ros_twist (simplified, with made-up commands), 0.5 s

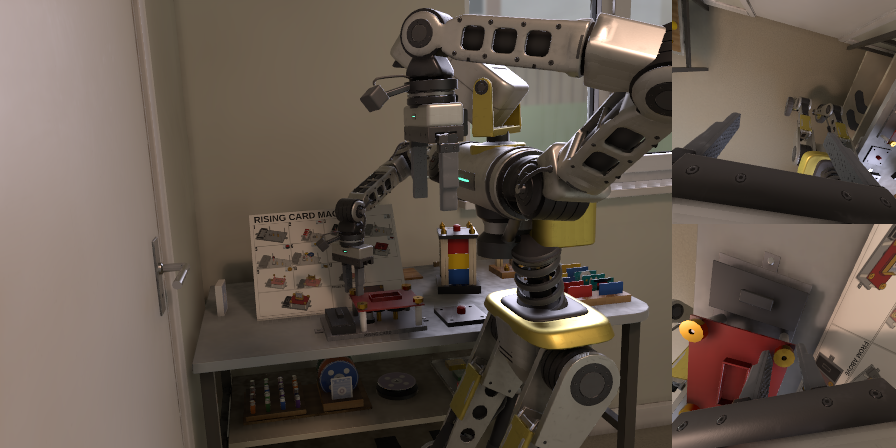R 274 -358 845, 0 0 -100, 52 -86 0, 32. L 269 301 1179, 0 0 -100, 0 -100 0, 110. Base. Camera 508 1036 1293, -14 -97 -19, -99 15 -6

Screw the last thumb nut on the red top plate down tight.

right_twist: {linear: {x: 0.000, y: 0.000, z: 0.000}, angular: {x: 0.00, y: 0.00, z: 2.23}}
right_gripper: {position: 0.032}
left_twist: {linear: {x: 0.000, y: 0.000, z: 0.000}, angular: {x: 0.00, y: 0.00, z: 0.00}}
left_gripper: {position: 0.110}
cmd_vel: {linear: {x: 0.000, y: 0.000}, angular: {z: 0.000}}
